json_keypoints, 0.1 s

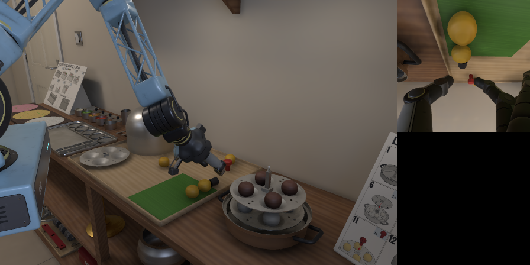R 617 217 900, 60 30 -74, -39 92 6, 45, tips 0 -35 176, 30 125 157, 0 33 178, -30 125 157. Camera 260 -597 1328, 34 88 -34, 93 -37 -1
{"arm": {"points": [544.5, 180.6, 988.6, 629.4, 186.8, 897.9, 603.9, 246.9, 901.8], "thumb": [0.0, -35.3, 176.0], "index": [30.3, 124.8, 156.8], "middle": [0.0, 33.4, 178.0], "ring": [-30.3, 124.7, 157.0]}}

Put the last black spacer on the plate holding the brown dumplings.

{"arm": {"points": [544.6, 180.9, 985.5, 628.9, 188.3, 894.8, 604.6, 245.9, 898.5], "thumb": [0.0, -33.3, 176.0], "index": [30.3, 124.6, 157.0], "middle": [0.0, 31.4, 178.0], "ring": [-30.3, 124.9, 157.3]}}
